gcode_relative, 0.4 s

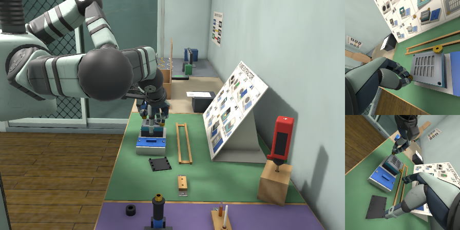R 394 -227 130, 1 1 -100, 72 69 1, 81, tips 13 -10 103, 20 90 104, 5 90 105, -8 34 55. L 444 -30 96, 0 0 -100, -96 -30 0, 3, tips 13 -31 104, 20 -47 105, 5 -47 105, -8 -34 55. Base. Camera -9 -966 495, 49 79 -36, 85 -52 3

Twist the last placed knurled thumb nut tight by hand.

T1 G91 G1 X-0.2 Y0.9 Z0.3
T2 G91 G1 X0.6 Y2.8 Z-9.3 A0.0 B0.1 C-29.8 S3.4
